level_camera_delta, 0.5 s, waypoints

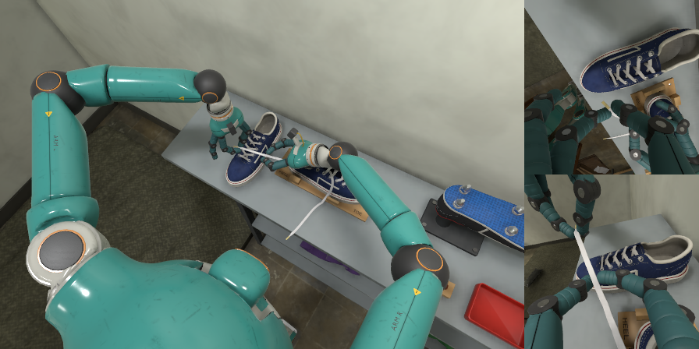R -59 795 443, -77 51 37, 51 16 84, 27, tips 0 -30 146, 12 -8 133, -12 37 146. L -148 752 450, 9 99 -5, 86 -5 50, 30, tips 0 8 145, 12 -72 146, -12 -7 145. Base. Camera 1693, -9 90 42, 99 10 0

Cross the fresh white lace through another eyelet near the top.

R500500500500500500491t500510500i500500500m500501500 L500500500500500500499t500500500i500500500m500500500 B500500500
